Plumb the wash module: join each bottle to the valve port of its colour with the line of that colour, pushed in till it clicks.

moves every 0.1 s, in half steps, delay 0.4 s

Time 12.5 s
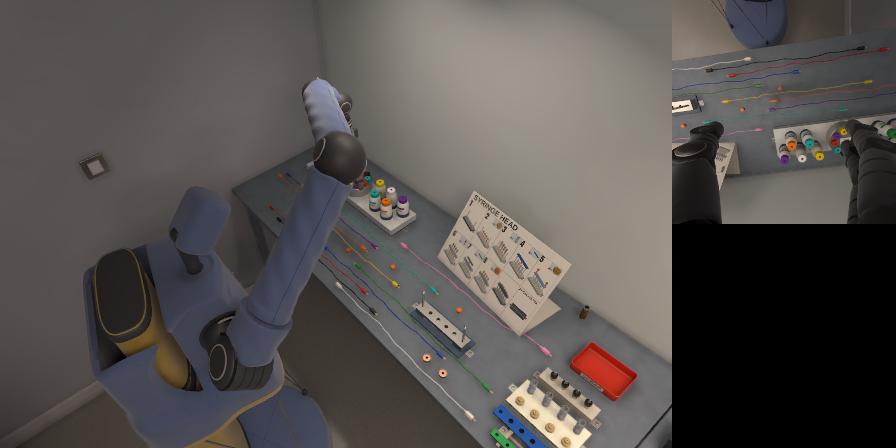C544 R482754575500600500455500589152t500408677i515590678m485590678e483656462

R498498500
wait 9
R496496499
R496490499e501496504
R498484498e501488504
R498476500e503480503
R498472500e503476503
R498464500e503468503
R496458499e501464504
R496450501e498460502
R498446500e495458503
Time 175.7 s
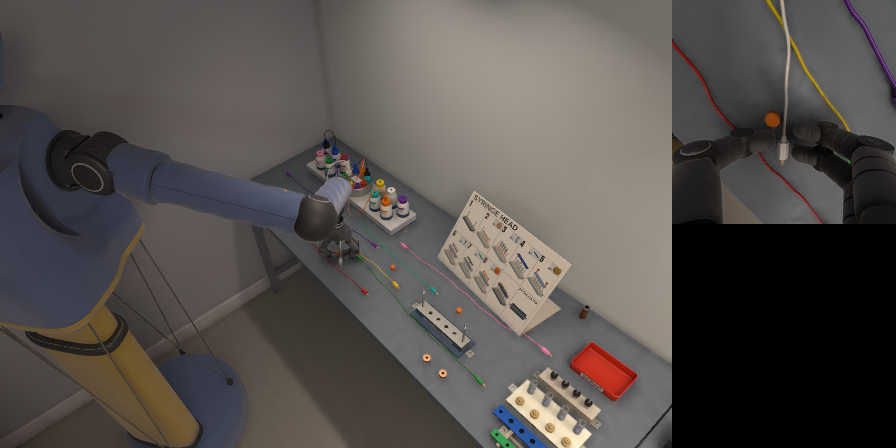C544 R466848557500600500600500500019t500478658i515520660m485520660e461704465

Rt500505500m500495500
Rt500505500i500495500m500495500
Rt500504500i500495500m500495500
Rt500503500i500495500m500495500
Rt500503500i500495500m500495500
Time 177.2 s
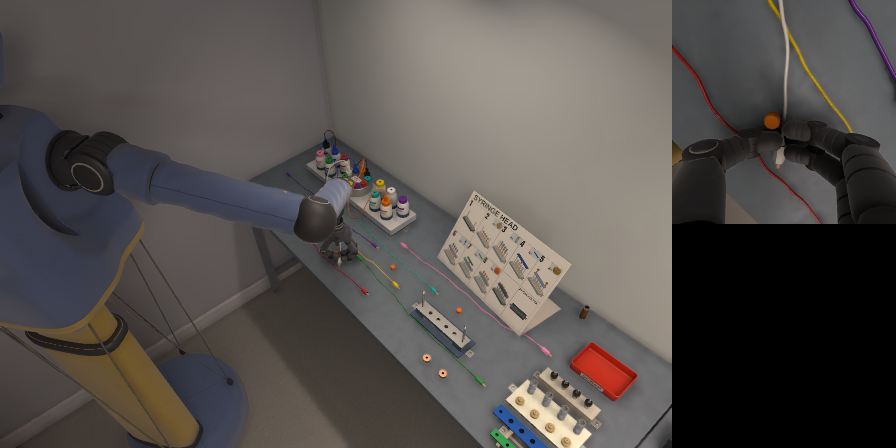C544 R466849557500600500600500500000t500487657i515508659m485511660e461704465

Rt500504498m500495498
Rt500504498i500497499
Rt500505498m500494497
Ri500497499
Rt500506497i500497498m500493497
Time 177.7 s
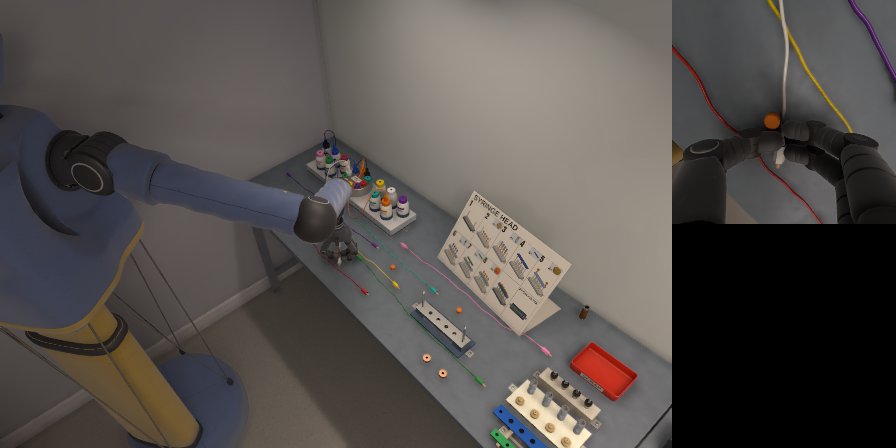C544 R466849557500600500600500500000t500488658i515507659m485511660e461704465

Ri500496498
Rt500507496m500492496
Ri500496498
R500490498t500507496i500496498m500491496
R502476500502500498500t500508496i500495498
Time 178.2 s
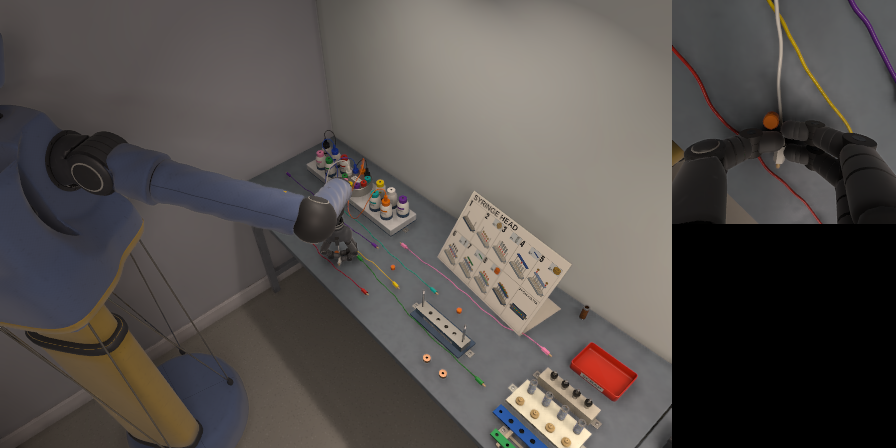C544 R466849557500600500600500500000t500489658i515506659m485511660e461704465

R503462505503502497500t500508495i500495497m500490495
R506458511505502497500t500509495i500494497
R511460512507504496500m500489494e504476491
R511460512507504496500t500510495i500493497e498492480
R511462512507504494500t500510494i500493496m500488493e492508473
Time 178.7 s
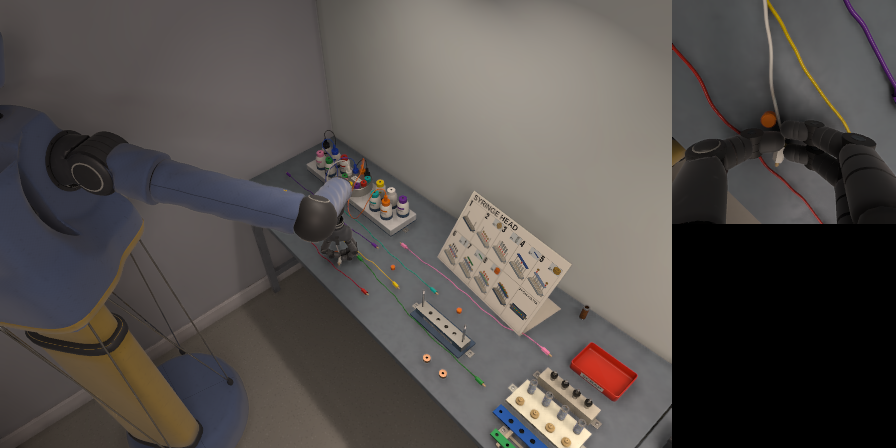C544 R467846557501600500600499499000t500489658i515505659m485510661e462700465

R516460515509504494500t500511494i500492496m500487493e491510469
R516460519511504494500t500511493i500492495m500487492e489516470
R519456522512506491500t500512493m500486492e488514466
R519456522514506491500t500512492i500491494e486518462
R525450529518506490500t500513492m500485491e476542454
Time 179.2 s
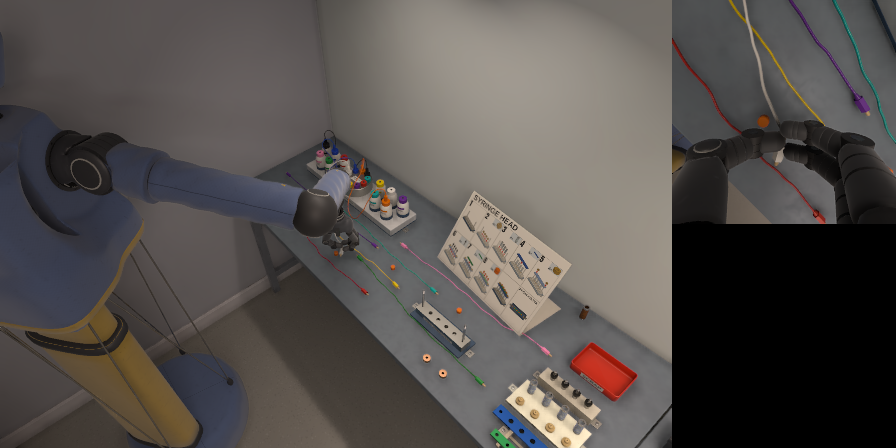C544 R470836561505600507600495496000t500490658i515505659m485510662e462696460

R537440539524510487500i500490494e471550449
R545432548529512483500t500513491m500485490
R551428555533512483500t500514491i500489494m500484490
R553428558535512482500
R554432560537514482500t500515490i500488493e464554459
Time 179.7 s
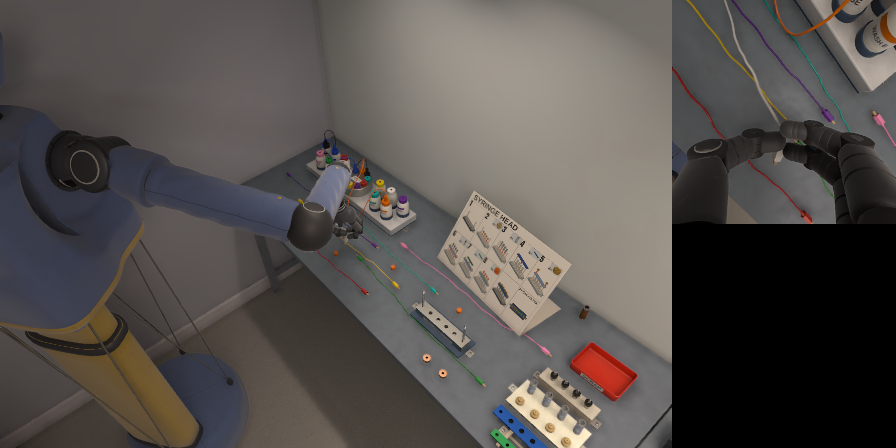C544 R477824569513597520599489489000t500491658i515505659m485510662e457703449

R552436562541514481500m500483489e463558463
R553440564543512481500t500516489i500488492e460564468
R552444562545512482500i500487492m500482488e456576477
R552448562546512484500e456580487
R552456562548510484500t500517489e455586500
